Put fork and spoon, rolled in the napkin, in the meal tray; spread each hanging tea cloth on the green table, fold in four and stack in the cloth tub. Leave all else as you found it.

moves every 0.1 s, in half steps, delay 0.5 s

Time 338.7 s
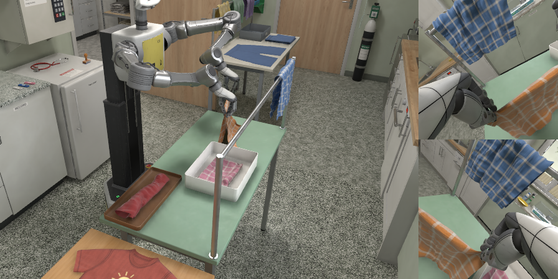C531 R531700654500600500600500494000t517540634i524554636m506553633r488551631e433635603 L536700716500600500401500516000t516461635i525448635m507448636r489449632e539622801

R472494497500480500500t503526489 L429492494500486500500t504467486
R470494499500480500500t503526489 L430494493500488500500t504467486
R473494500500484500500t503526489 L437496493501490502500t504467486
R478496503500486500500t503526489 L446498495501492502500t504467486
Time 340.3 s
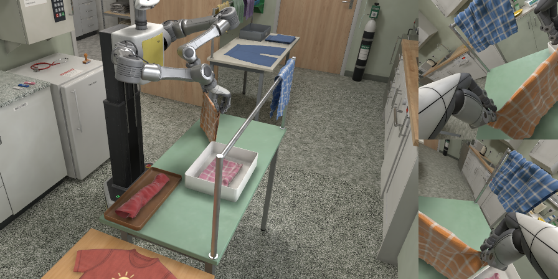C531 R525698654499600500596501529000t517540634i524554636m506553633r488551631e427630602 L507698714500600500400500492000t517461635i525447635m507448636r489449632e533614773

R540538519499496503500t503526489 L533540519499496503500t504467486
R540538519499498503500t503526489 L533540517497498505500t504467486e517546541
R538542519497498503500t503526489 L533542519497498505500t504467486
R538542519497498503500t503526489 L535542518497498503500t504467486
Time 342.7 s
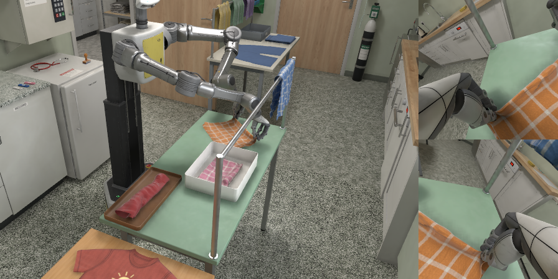C531 R578747675481598493591520537000t517540634i524554636m506553633r488551631e483662650 L554747733482598493406481473000t517460635i526447635m507448636r489449632e541648807

Rt503526489 Lt504468486
Rt503526489 Lt504468486
Rt503526489 Lt504468486
Rt503526489 Lt504468486
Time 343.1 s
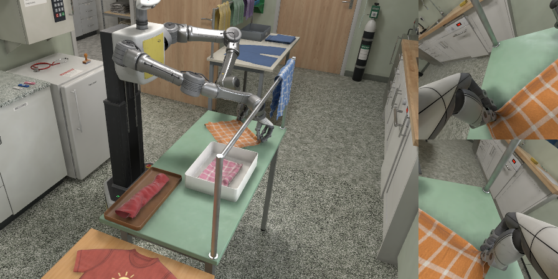C531 R582750677481598492591521537000t517540634i524554636m506553633r488551631e486666659 L559750735480598492406479472000t517460635i526447635m507448636r489449632e541648808

R492498501t503526489 Lt504468486
R490496501t503526489 L496498499t504468486
Rt503526489 Lt504468486
Rt503526489 Lt504468486
Rt503526489 L497500499t504468486
Rt503526489 Lt504468486
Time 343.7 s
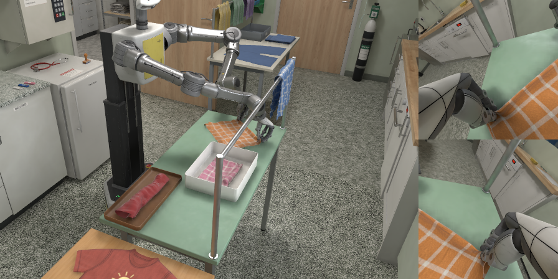C531 R582750677481598492591521537000t517540634i524554636m506553633r488551631e486666659 L559750735481598492406479472000t517460635i526447635m507448636r489449632e541648808

Rt502522491i497485494m500498499r500503501 L497498499t503472488i496513494m499506496r500497500
Rt499505497i501503500m501511502r500512501 Lt500492496i499496500m500490500r500488501
R496496499501500497500t497484501i503524502m501526503r500532502 L500496500501498497500t497515499i501475502m500471502r500468502
R498496501t496476501i504524500m501530502r500533501 L501496502503498495500t496525500i500474501m499472500r500467501
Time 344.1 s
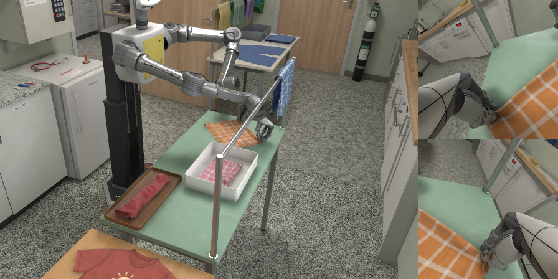C531 R582750677481598492591520537000t517540634i524554636m506553633r488551631e486666658 L558750735481598492406479472000t517460635i526447635m507448636r489449632e541648808

R498494501501500496500t496475501i502527498m500522500r500521499 L500496500t496527500i500474499m499480499r500478499
R499494503503500495500t498487500r500507498 L500496500503500495500t498514500i498487498m499490498r500493498
R498492501502500493500i500507499 L501494502502498493500m500496499
R497492499502502493500 L500492500502498493500i499498500
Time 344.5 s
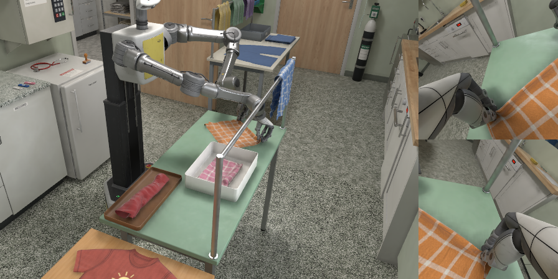C531 R582750677481598492591520537000t517540633i522555636m506558634r488558632e486666658 L558750735481598492406479472000t517458634i526444636m507443636r488442632e541648808

R496492499502500493500 L500492500503498495500t500499500
R496492501504500494500 L500494500504498494500
R496492501504500494500 L498494501504498492500
R498490501502500493500e498496494 L498492501502500493500
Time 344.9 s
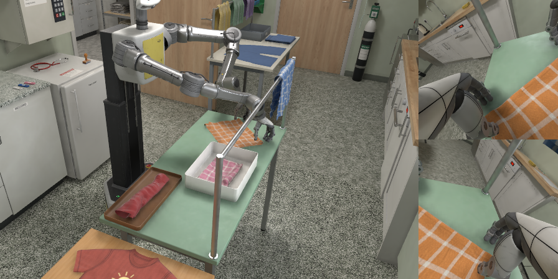C531 R583749677484599494591517537051t513517634i525584635m507584635r488585632e485666656 L559750735484599494406483470051t513484634i525416635m506416636r488415632e541649807

R496490501502500493500 L498490501503500495500
R496490501503500495500 L500490500503500495500
R496492499 L500492500503498495500
R496494501501500497500
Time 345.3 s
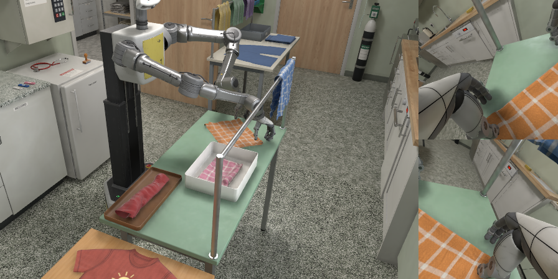C531 R583748677488599496592513537052t513516634i525584635m506585635r488585632e484666653 L560749735488599496406488469052t513483634i525415635m507416635r488415632e541648806

L498496501
hold
hold
hold
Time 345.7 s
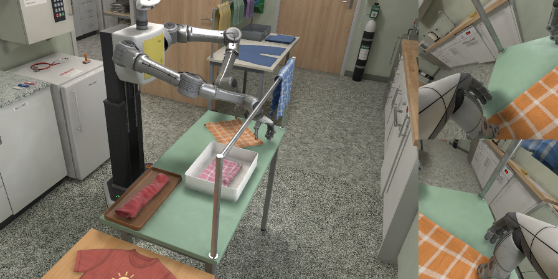C531 R583747678492600497592508537052t513516634i525584635m506585635r488585632e483664650 L560747735492600497405492468052t513483634i525415635m507416635r488415632e541648805

R493486498501500496500 L495488497501500497500
R491474497502500493500 L493476498502500493500
R485462494503502491500 L488464495503502491500e501478489
R480458496505504490500 L485458494505506490500
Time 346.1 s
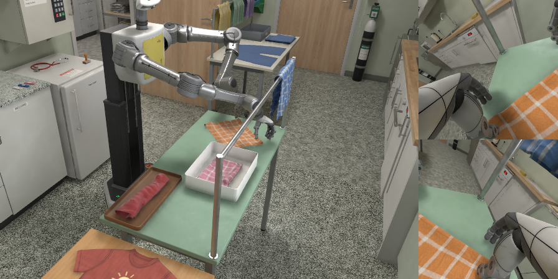C531 R584747678493600497592508537052t513516634i525584635m506585635r488585632e483664650 L560747736493600497406493468052t513483634i525415635m507416635r488415632e541648805

R472466492504512492500 L491464490504518492500
R463480491501520497500 L499480490501530496500
R455488491500524500500 L505488490499536498500
R449490491500526500500 L510490491500536500500
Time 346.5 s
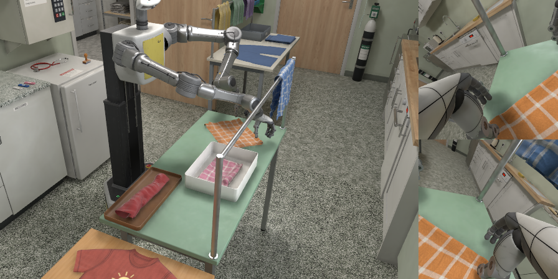C531 R583743677497600498593503537052t513516634i525584635m506585635r488585632e480662645 L560743735497600499405497468052t513483634i525415635m507416635r488415632e541646804

R443490491502526499500e465506457 L513490487500536500500e501486515
R438492491502526499500 L515490487499536498500e499484515
R436492491500526500500 L515492487499536498500
R437494493500526500500 L517492486500534500500
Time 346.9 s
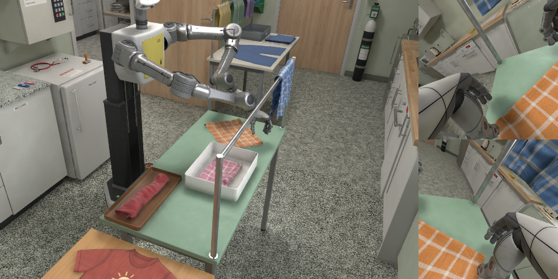C531 R576738675500600500597500525052t513516634i525584635m506585635r488585632e474660635 L559738733501600500401501485052t513483634i525415635m507416635r488415632e541642806

R438498497500524500500 L517496488500534500500
R442498502500524500500 L517496486497536499500
R447498507500524500500 L512496486497536499500
R452498509500526500500 L512496486500536500500e499496509
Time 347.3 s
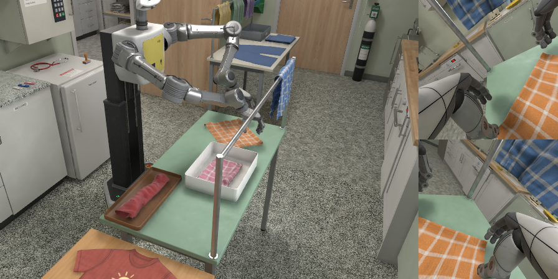C531 R565736674501600500600499507052t513516634i525584635m506585635r488585632e466661626 L563736730502600500401501511052t513483634i525415635m507415635r488415632e541639809

R458500512501528502500 L510498484500536500500e499496504
R463500514499528503500 L507498483497536499500e499496498
R466500517498528501500 L503500482497534499500e500498500
R466502517498530501500 L502500480498534501500
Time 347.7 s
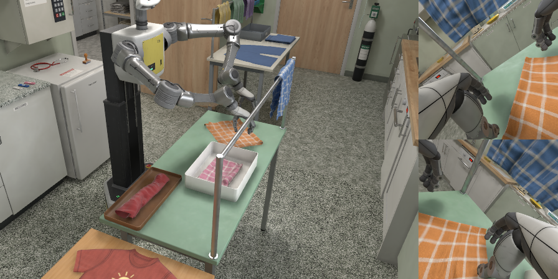C531 R553735674502600500599498489052t513516634i525584635m506585635r488585632e459665621 L566736727502600500407502536052t513483634i525415635m507415635r488415632e541638813

R466502517499530503500 L501500477500534500500
R468502519501530502500e515514520 L502500474500536500500
R470504518500530500500 L500502473500536500500
R470504518498530501500 L499502471498536501500
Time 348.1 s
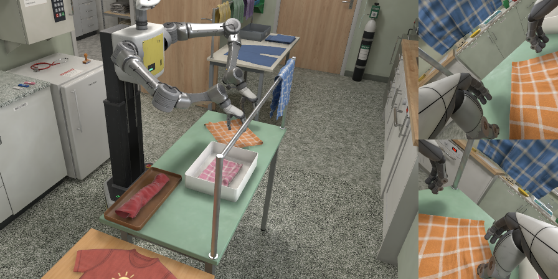C531 R545735676502600499595498469052t513516634i525584635m506585635r488585632e458669621 L568736724502600499419502559052t513483634i525415635m507415635r488415632e540636813

R471506522498530501500 L496504470497534499500
R475504525498530501500 L496504470497534499500
R477506526500530500500 L496506468500536500500
R477508526501528502500e522524535 L496504468500536500500
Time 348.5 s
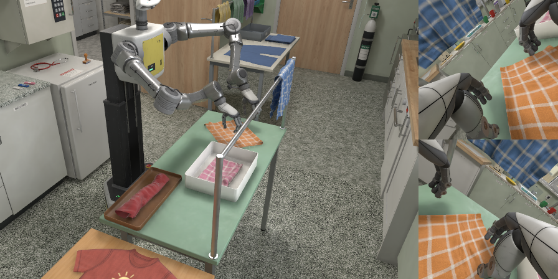C531 R539736679502600499586498449052t513516634i525584635m506585635r488585632e460673624 L569736719502600499436501577052t513483634i525415635m507415635r488415632e541636811

R480508523499526503500e522520535 L494504468500532500500
R487504523498522501500e519518534 L493504473500526500500
R490504520500518500500 L496504480500518500500
R492502515500512500500 L496502487500512500500
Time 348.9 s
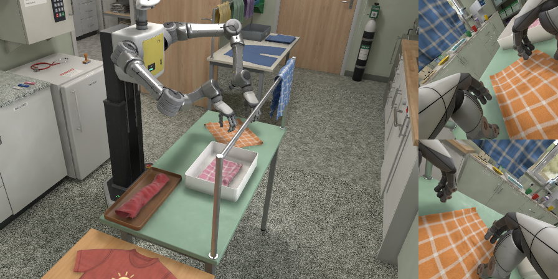C531 R534737684502600498573497432052t513516634i525584635m506585635r488585632e463679630 L569738712501600498458502591052t513483634i525415635m507416635r488415632e541636805

L496500495500506500500
hold
hold
hold
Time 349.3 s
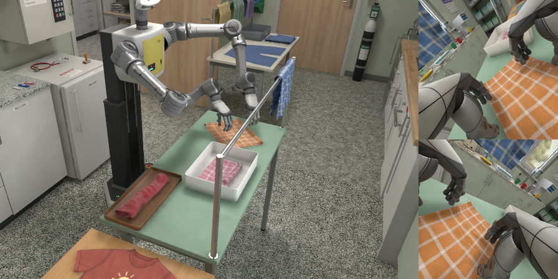C531 R531739689501600498561498421052t513516634i525584635m506585635r488585632e466683636 L568739706501600498476502597052t513483634i525415635m507415635r488415632e541635797

L497498499
R500500500
hold
R500500500
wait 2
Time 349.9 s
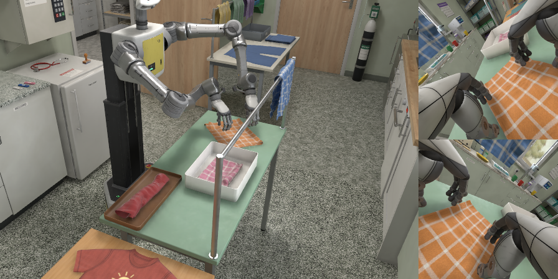C531 R531739690501600498559498419052t513516634i525584635m506585635r488585632e467684637 L568739706501600498479502598052t513483634i525415635m507415635r488415632e541635796

R496502501499504498500 L494502500498500501500
R494508500501506497500 L491508497499498503500
R492518501503508495500 L488518495497496505500
R491524499504512492500 L485524494498494507500
R490532501503514491500 L485534494497492509500
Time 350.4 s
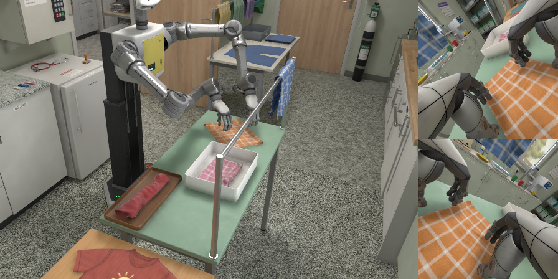C531 R531739689501600498559498419052t513516634i525584635m506585635r488585632e467684637 L568739705501600498479502598052t513483634i525415635m507415635r488415632e541635796

R492536501505516490500 L487538494497492509500
R494538500504512492500e492522507 L492538496
R496534499 L495532497497498503500
R498524501 L498524501498498501500
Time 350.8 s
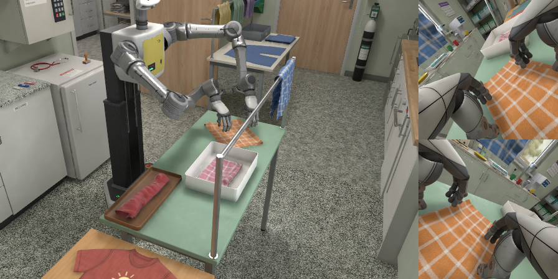C531 R530742690503600499555497417052t513516634i525584635m506585635r488585632e465688638 L566742705498600497477503597052t513483634i525415635m507415635r488415632e541639797

R498516501 L497516503
R498506501t500501500 L496506501
L498506501
Lt500501500
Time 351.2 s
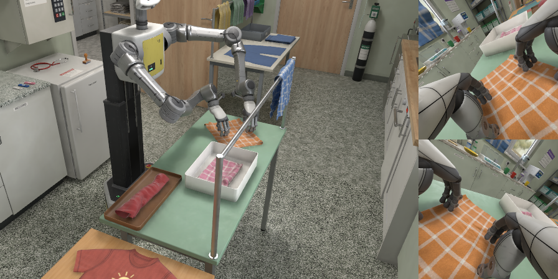C531 R530750690509600501547496412052t513516634i525584635m506585635r488585632e463692639 L564750703493600495473503596052t513483634i525415635m507415635r488415632e541647796

hold
Rt500502500i500499500m500498500r500498500 L498506501t500499500i500502500m500502500r500502500
Rt501505500i500495500m500495500r500495500 Lt501496500i500505500m500505500r500505500
Rr500495500 Lr500505500
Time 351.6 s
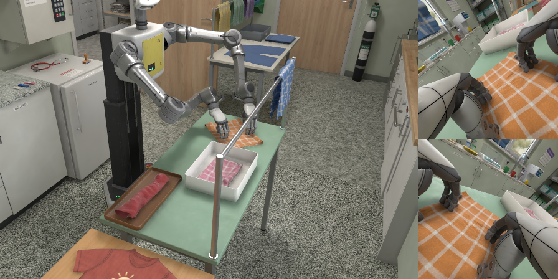C531 R530752690509600501547497412051t513517634i525584635m506585635r488585632e463693640 L564752704493600495472503596051t513482634i525415635m507415635r488415632e541649796

Ri500496500m500495500r500494500 Li500505500m500505500r500506500
Rt501504500i500496500m500495500r500494500 Lt501496500i500505500m500505500r500506500
Rt501504500i500496500m500495500r500494500 Li500505500m500505500r500506500
Ri500496500m500495500r500494500 Lt501496500i500505500m500505500r500506500
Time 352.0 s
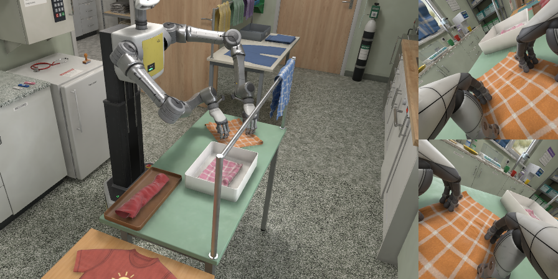C531 R530752690509600501547497412050t513517634i525583635m506583635r488583632e463693640 L564752703493600495472503596049t513483634i525417635m507417635r488417632e541648796

R497506499t501505500i500496500m500495500r500494500 Lt501496501i500505500m500505500r500506500
Ri500496500m500495500r500494500 Lt501495501i500505500m500505500r500506500
Rt501505500i500496500m500495500r500494500 Li500505500m500505500r500506500
Rt501505500i500496500m500495500r500494500 Lt501493500i500505500m500505500r500506500
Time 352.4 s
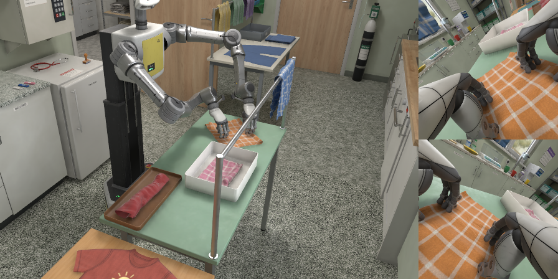C531 R530752690509600501547497412042t513519634i525577635m506577635r488575632e463693640 L564752704493600495472503596042t513481634i525424635m507423635r489424632e541648796

Rt501505500i500496500m500495500r500494500 Lt501492500i500505500m500505500r500506500
Rt501505500i500496500m500495500r500494500 Lt501492500i500505500m500505500r500506499
Rt501505500i500496500m500495500r500494499 Lt501492500i500505500m500505500r500506499
Rt501505500i500496500m500495500r500494499 Lt501492500i500506500m500505500r500506500
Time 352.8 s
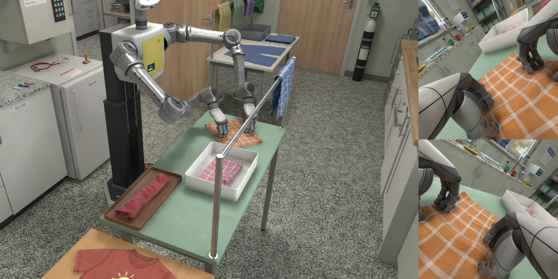C531 R530752690509600501547497412034t514522634i525573635m506571635r488568632e463693640 L564752704493600495472503596034t514479635i525430636m507429635r489431632e541648796

Rt501506500i500496500m500495500r500494500 Lt501492500i500506500m500506500r500505500
Rt501506500i500496500m500495500r500495500 Lt501492500i500506500m500506500r500505500
Rt501506500i500496500m500495500r500495500 Lt501492500i500506500m500506500r500506500
Rt501506500i500496500m500495500r500495500 Lt501492499i500506499m500506499r500505500
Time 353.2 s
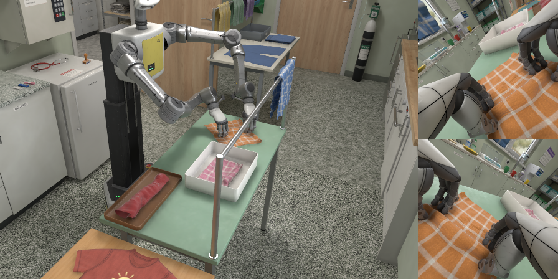C531 R530752690509600501547497412025t514525634i525568635m506565635r488561632e463693640 L564752704493600495472503596022t515474635i525436636m507435636r489439631e541648796

Rt500502500i500495500m500495500 Lt501496499i500507499m500507499
Ri500495500m500495500 Lm500507499
Ri500495500m500497500 Lt501489497m499503498
Ri500495500m500500499 Lt503477493i497508496m499505496r500501500
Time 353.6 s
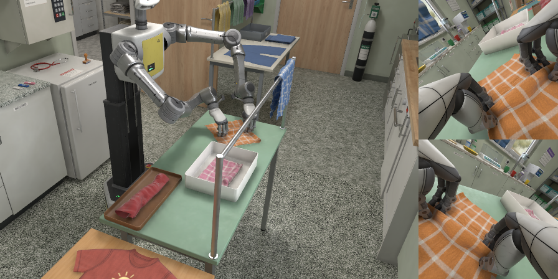C531 R530752690509600501547497412016t515529634i525563635m507560635r488555632e463693640 L564752703493600495472503596009t516467635i525442636m507441636r489445632e541648796

Ri500495500m500501500 Lt504467488i496513494m499507495
Ri500494499 Lt504467487i496515493m499509495
Rt502515497i498494498m500496499 Lt504469488
Rt503526493i497489495m499492497 Lt503470487
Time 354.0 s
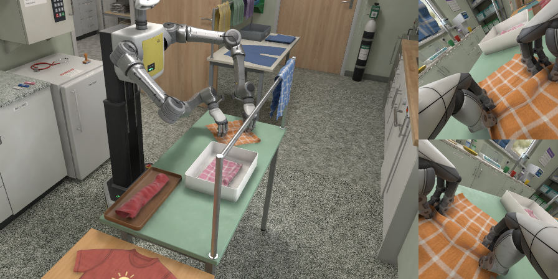C531 R530752690509600501547497412012t515529635i525558636m507556636r488552632e463693640 L564752703493600494472504596004t516466635i525447635m507445636r489448631e541649796

Rt504534488i496485493m499490496 Lt504470487i498517492
Rt503529489i496485493m499491496 Lt504470487i498518492m500510495
Rt503528489 Lt503470487
Rt503528489i492487494m499490496 Lt503470487
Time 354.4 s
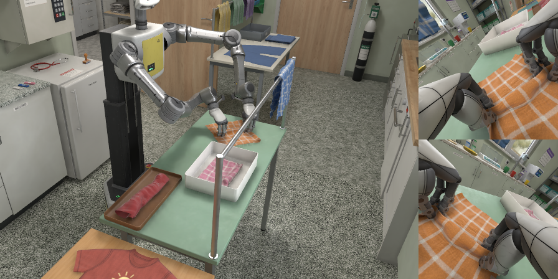C531 R530752690509600501547497412010t515529635i526554636m507557635r488552632e463693640 L564752703493600494472504596001t517461635i523445636m506443635r489449632e541649796

Rt503528489i494484493 Lt503470487
Rt503528489m500490496 Lt503470487
Rt503528489i497482492 Lt503470487
Rt503529488m500490495 Lt503470487
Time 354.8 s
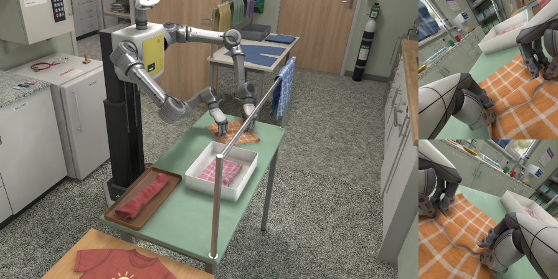C531 R530752690509600501547496412000t516537634i527553635m506554635r488551632e463693640 L564752703493600494472504596000t517461634i524445636m506443635r488449632e541649797

Rt503529488i494483492 Lt503470487
Rt503529488i496481491 Lt503470487
Rt503529489 Lt503470487
Rt503529488i494483492 Lt503470487
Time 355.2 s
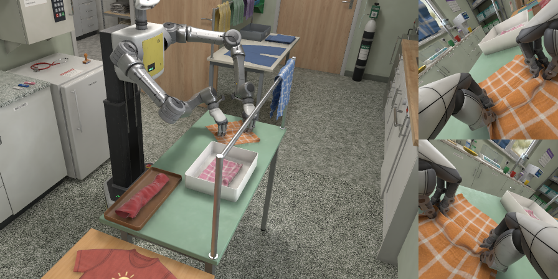C531 R530752690510600501547496412000t516537634i526553635m506553635r488551632e463693640 L564752703493600494472504596000t517461634i524445636m506443635r488449632e541649797

Rt503529488 Lt503470487
Rt503529488 Lt503470487
Rt503528489 Lt503470487
Rt503528489m502491496 Lt503470487
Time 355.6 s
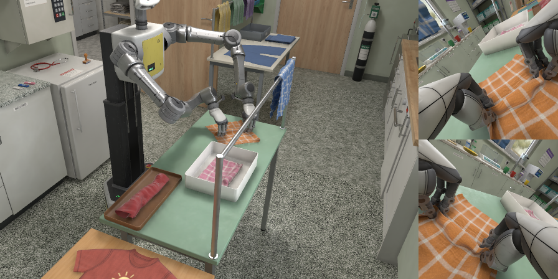C531 R530752690510600501547496412000t516538634i527553635m504552635r488551632e463693640 L564752703493600494472504596000t517461634i524445636m506443635r488449632e541649797

Rt503528489 Lt503470487
Rt503528488 Lt503470487
Rt503528488i496481491 Lt503470487
Rt503529488m498490495 Lt503470487
Rt503529488 Lt503470487
Rt503529488 Lt503470487
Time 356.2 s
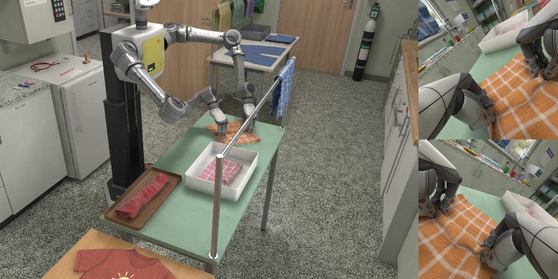C531 R530752690510600501547496412000t517538634i524554636m506552635r488551632e463693640 L564752703493600494472504596000t517461634i524445636m506443635r488449632e541649797

Rt503529488 Lt503470487
Rt503529488 Lt503470487
Rt503529488 Lt503470487
R495500497t503529488 L501498502t503470487
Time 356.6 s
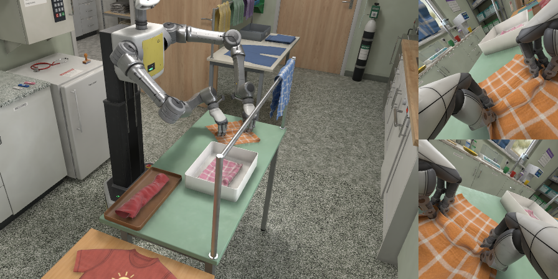C531 R530752690510600501547496412000t517538634i526554636m504552635r488551632e463693640 L564752703493600494472504596000t517461634i524445636m506443635r488449632e541649797

R495490497t503529488 L501490502t503470487
R497476499t503529488 L501476502t503470487
R496460499t503528488i494482492m503491495 L499460504t503470487
R496446499t503528488 L499446503t503471487
R496440499500496500500t503528488e511470488 L499438503500496500500t503471487
R498440494500490500500t503529488e508462480 L501436502500490500500t503471487
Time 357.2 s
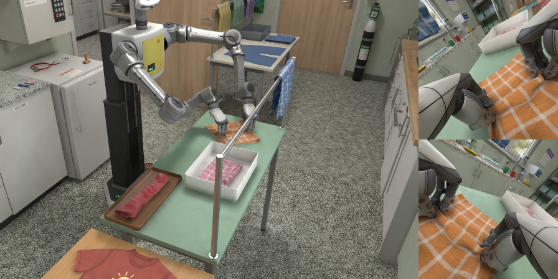C531 R530752690509600501547496412000t517538634i526554636m503552635r488551631e463693640 L564751703493600494472504596000t517461634i525445636m506443636r489449632e541648797

R501440489500486500500t503529488e504458473 L498438501502486499500t503471488
R503440484500484500500t503529488 L498440501502484499500t503471488
R503440478500484500500t503530488 L496440501500484500500t503471488
R505442475500484500500t503530488 L494440502500484500500t503471487
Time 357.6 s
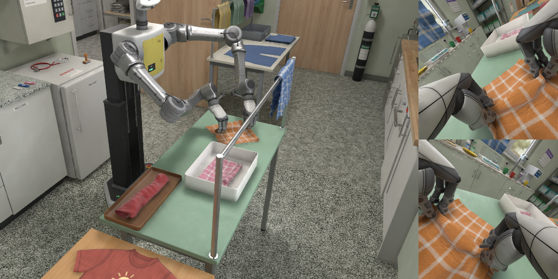C531 R530743690509600501547496412000t517538634i527552635m508552636r488551632e464689638 L564744703493600494472504596000t517460634i525445636m506444635r489449632e541639798

R505444475500484500500t503530488 L494442500500484500500t503471487
R504446473500482500500t503530488 L494442500501482497500t503471487e491450490
R503446472500480500500t503530488 L491444499502480499500t503471488e490452489
R502446468500476500500t503530488 L488446495502478499500t503471488e489456493
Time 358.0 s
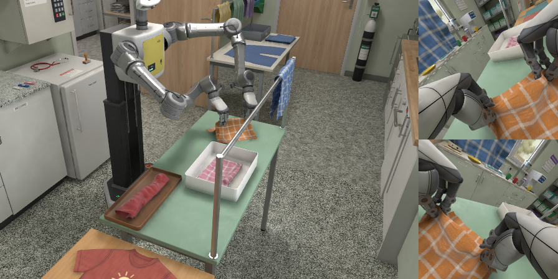C531 R531731687509600502555496417000t517538634i527552635m508552636r488551632e464681632 L564732703493600494463503593000t517460634i525444636m506444635r489449632e541630800

R500448466500476500500t503530488 L484450495500476500500t503471488e490462495
R499450465500476500500t503530488 L480450492499474498500t503471488
R498452463500476500500t503530488e464452459 L478450490502474499500t503471487m499510495
R498454463500474500500t503530487 L475452489502476499500t503471487
